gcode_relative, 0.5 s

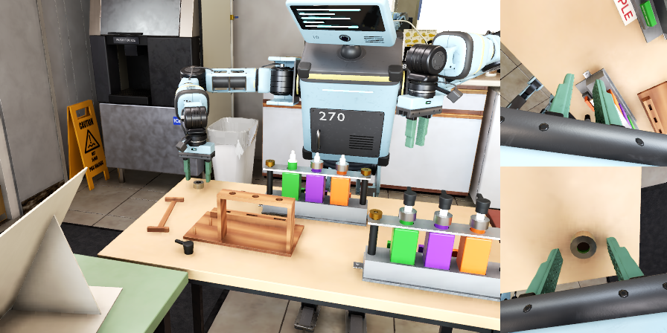R 433 -457 36, 0 0 -100, 2 -100 0, 61. L 559 200 251, 0 0 -100, 68 -73 0, 27. Base. Camera 1718 81 576, -91 -25 -34, -27 96 0

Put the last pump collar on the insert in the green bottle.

T1 G91 G1 X0.3 Y0.2 Z-19.0
